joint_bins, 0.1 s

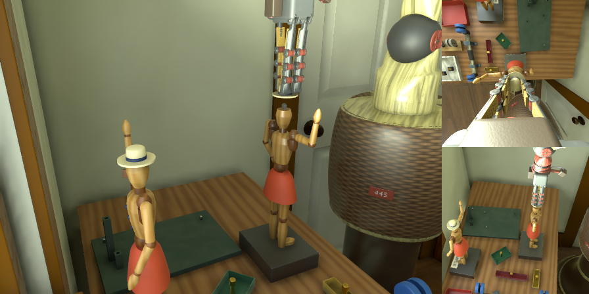R joints 25 -9 28 105 0 55 9, 435 -185 433, 0 0 -100, -56 -83 0, 26. Torso joints 362. Base. Camera 1137 104 577, -79 -50 -36, -54 84 -1

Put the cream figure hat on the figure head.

128 129 129 128 128 126 128 34 128 128 128 128
